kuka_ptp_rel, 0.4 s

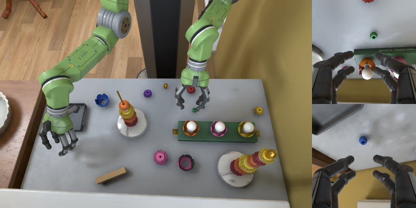R joints 36 -14 28 89 159 77 67, 476 -486 77, 49 -35 -80, 58 82 0, 38, tips 18 -27 146, 18 27 147, -18 27 147, -18 -27 147. L joints -36 -37 46 96 19 -92 -44, 406 5 90, 44 -15 -88, 30 95 -1, 42, tips 18 29 146, 18 -29 146, -18 -28 147, -18 29 146. Torso joints 740. Base. Camera 697 -135 753, -43 2 -90, 16 99 -5

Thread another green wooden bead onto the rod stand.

R: GRIP(38.0)
L: PTP_REL {A1 3.37, A2 -0.09, A3 -0.90, A4 -0.65, A5 0.66, A6 1.31, A7 -2.55}
L: GRIP(42.4)
